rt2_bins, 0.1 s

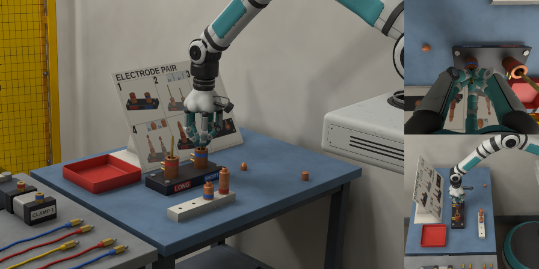R 687 -7 110, 0 0 -100, 84 54 0, 7, tips 0 -11 146, 11 -3 146, 7 9 145, -6 10 146, -11 -3 145. Camera -514 1296 714, 64 -70 -31, -73 -69 3

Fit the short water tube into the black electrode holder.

0 127 128 133 128 128 128 240 128 127 128 129 128 128 129 129 128 127 129 128 127 128 128
